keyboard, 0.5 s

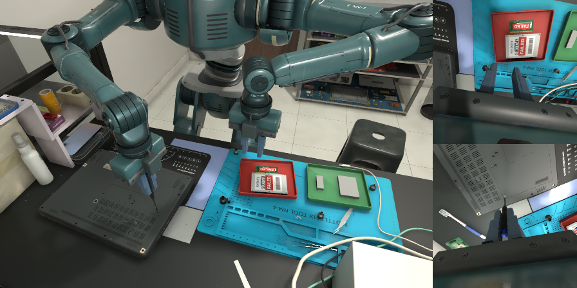R -170 486 399, 1 100 1, 53 -1 85, 10. L 76 474 500, 1 100 1, 92 0 -38, 28. Base. Camera 625, -2 67 74, 100 3 0

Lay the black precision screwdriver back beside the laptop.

R> a10 r25 w17 k1 q32 l10 x10 L> a4 r1 e1 j1
